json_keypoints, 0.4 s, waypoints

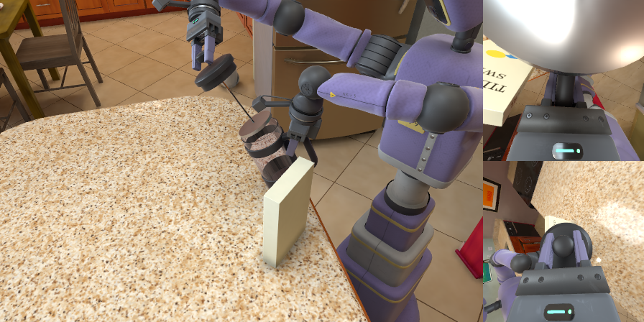R 421 -354 376, 59 59 -55, 24 -77 -59, 30. L 317 -191 181, 7 -18 -98, -88 -47 2, 19. Camera 829 208 736, -49 -55 -68, -73 69 -3
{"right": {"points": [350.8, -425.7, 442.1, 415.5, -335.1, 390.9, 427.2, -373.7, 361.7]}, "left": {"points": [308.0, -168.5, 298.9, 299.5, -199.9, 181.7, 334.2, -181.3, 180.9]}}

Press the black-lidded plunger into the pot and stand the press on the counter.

{"right": {"points": [358.2, -436.7, 436.4, 417.8, -347.1, 382.3, 425.1, -361.4, 370.3]}, "left": {"points": [306.9, -168.2, 299.6, 307.6, -195.6, 182.4, 325.2, -186.2, 182.0]}}
